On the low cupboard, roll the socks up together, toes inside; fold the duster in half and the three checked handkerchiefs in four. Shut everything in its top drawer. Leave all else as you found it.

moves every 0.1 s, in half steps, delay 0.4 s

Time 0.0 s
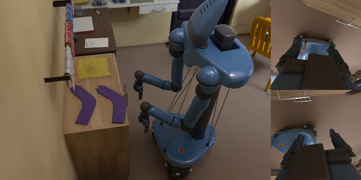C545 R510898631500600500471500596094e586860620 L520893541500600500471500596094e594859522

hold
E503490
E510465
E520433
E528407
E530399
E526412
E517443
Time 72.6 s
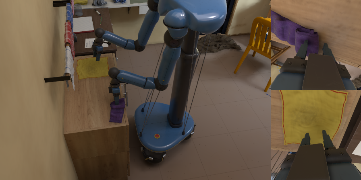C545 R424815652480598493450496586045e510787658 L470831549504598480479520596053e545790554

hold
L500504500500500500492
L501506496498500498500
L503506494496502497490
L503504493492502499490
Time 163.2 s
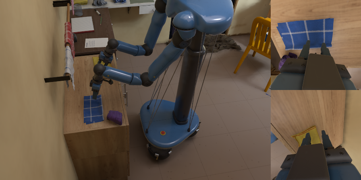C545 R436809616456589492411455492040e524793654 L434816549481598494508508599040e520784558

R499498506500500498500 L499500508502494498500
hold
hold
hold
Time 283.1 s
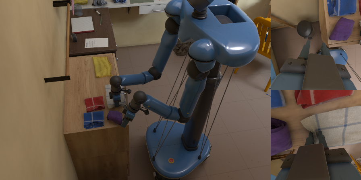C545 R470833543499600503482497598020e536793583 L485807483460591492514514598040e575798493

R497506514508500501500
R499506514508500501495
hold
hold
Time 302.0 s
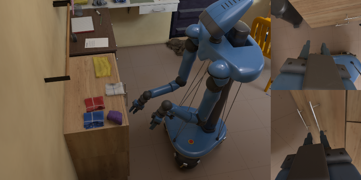C545 R494927605445583492417445498029e599865641 L532875529460591492513514598040e622865539

hold
hold
hold
R500502500
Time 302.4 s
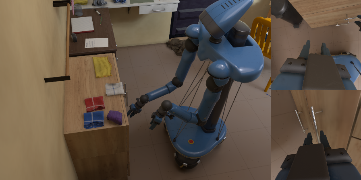C545 R488934601444582490419443485029e592864638 L532875529460591492513514598040e622865539

R494510499
R488516498
R484518499
R484520499
R484520497
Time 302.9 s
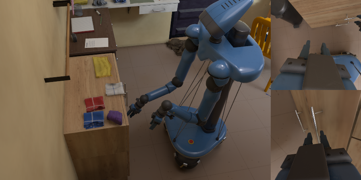C545 R488934601444582490419443485029e591864638 L532875529460591492513514598040e622865539

R484518497
R484518497
R486518497
R490510498
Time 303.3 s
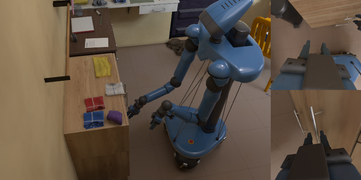C545 R485938601444582490419443485029e587862636 L532875529460591492513514598040e622865539

hold
hold
R500500500500500500471
hold
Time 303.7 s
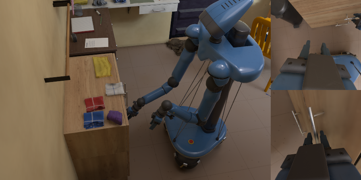C545 R482942600444582490419443485029e581861634 L532875529460591492513514598040e622865539

hold
hold
hold
R502502500
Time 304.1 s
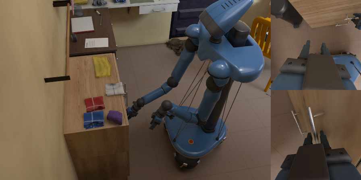C545 R481943600444582490419443485029e581860634 L532875529460591492513514598040e622865539

hold
hold
R506502501
R510502502
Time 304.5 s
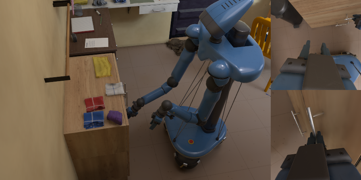C545 R481942600444582490419443485012e581860634 L532875529460591492513514598040e622865539

R516502503
R524502505
R531502506
R537502507
R544502506
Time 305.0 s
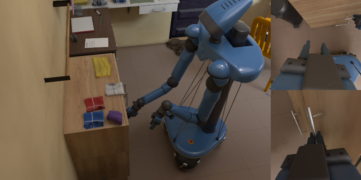C545 R481942600443582490420442485012e581860634 L532875529460591492513514598040e622865539

R548502507
R549502509
R549502509
R551502510
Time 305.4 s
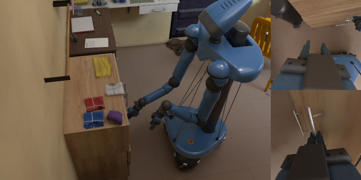C545 R484942600443581490420442485012e584862635 L532875529460591492513514598040e622865539

R555502511
R559502511
R561502512
R563502512
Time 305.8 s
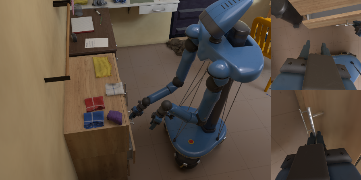C545 R493942602443582490420442485012e593864638 L532875529460591492513514598040e622865539

R563502512
R563502512
R563502512
R563502512
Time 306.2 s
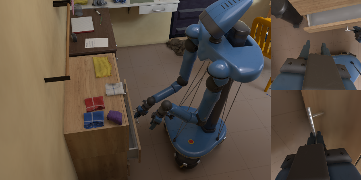C545 R504942604443582490420442485012e603865643 L532875529460591492513514598040e622865539

R563502512
R561502512
R559502511
R555502510
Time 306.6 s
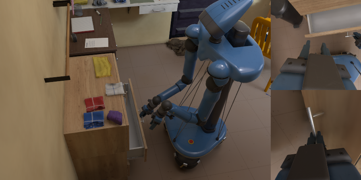C545 R516942606443582490420442485012e613865648 L532875529460591492513514598040e622865539

R551502510
R543502508
R535502507
hold
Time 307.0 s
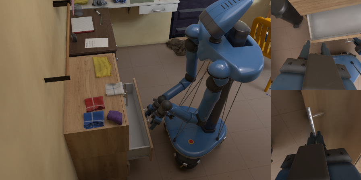C545 R527942608443581490420442485012e622864654 L532875529460591492513514598040e622865539

R514502503
hold
hold
R522502504
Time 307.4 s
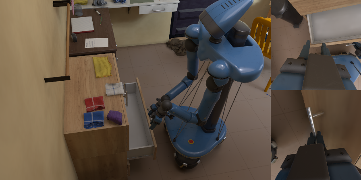C545 R534942610443581490420442485012e626863658 L532875529460591492513514598040e622865539

R533502506
R543502508
R545502509
R545502509
R541502508
